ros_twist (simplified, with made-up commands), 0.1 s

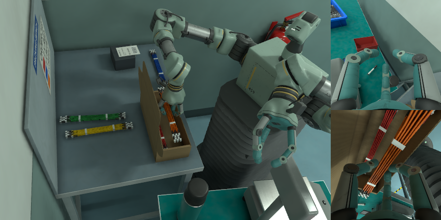R 433 -168 123, 0 0 -100, -94 33 0, 21, tips 0 -28 147, 9 11 142, -10 11 142. L 525 296 492, 75 49 -45, 66 -43 62, 36, tips 0 26 147, 23 -13 147, -22 -13 147. Base. Camera 969 442 1077, -41 -50 -76, -83 55 9

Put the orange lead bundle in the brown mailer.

right_twist: {linear: {x: -0.001, y: -0.009, z: -0.067}, angular: {x: 0.01, y: 0.01, z: 0.18}}
right_gripper: {position: 0.006}
right_thumb: {thumb_x: 0.000, thumb_y: 0.000, thumb_z: 0.000}
right_index: {index_x: 0.000, index_y: 0.000, index_z: 0.000}
right_middle: {middle_x: 0.000, middle_y: 0.000, middle_z: 0.000}
left_twist: {linear: {x: 0.000, y: 0.000, z: 0.000}, angular: {x: 0.00, y: 0.00, z: 0.00}}
left_gripper: {position: 0.036}
left_thumb: {thumb_x: 0.000, thumb_y: 0.000, thumb_z: 0.000}
left_index: {index_x: 0.000, index_y: 0.000, index_z: 0.000}
left_middle: {middle_x: 0.000, middle_y: 0.000, middle_z: 0.000}
cmd_vel: {linear: {x: 0.000, y: 0.000}, angular: {z: 0.00}}
